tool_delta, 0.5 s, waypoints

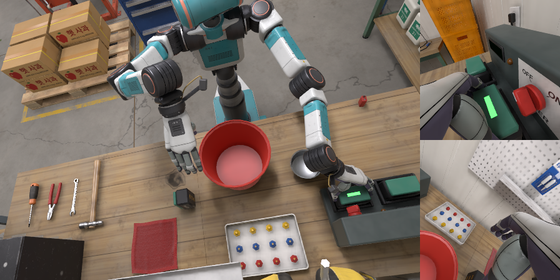R -179 617 265, 0 100 0, 13 0 -99, 93, tips 15 -10 122, 21 103 119, 4 105 123, -13 105 119, -28 101 98. L 283 929 185, 5 91 -42, -99 0 -13, 93, tips 16 7 122, 21 -104 118, 4 -103 122, -13 -107 118, -28 -100 99. Camera 1001, -20 89 42, 98 22 0

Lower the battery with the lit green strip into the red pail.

L503500488500500500488t500460498i499526505m500511503r500510503l500503502
